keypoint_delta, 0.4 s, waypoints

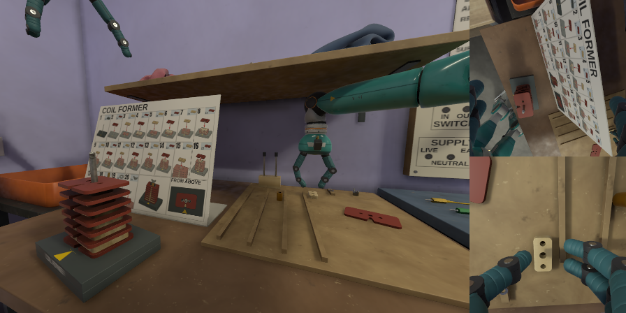R 238 127 473, -2 100 -1, -95 -2 31, 33, tips 0 -26 146, 12 25 146, -12 24 147. L -319 -217 361, 4 99 15, 59 -14 79, 126, tips 0 75 145, 12 -74 147, -12 -74 147. Base. Head -3 6. Camera 183, 0 10 100, 100 0 0

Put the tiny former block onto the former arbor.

R509503513496499499506500501t500500500i500500501m500499499 L500500500 B500500500 E500501
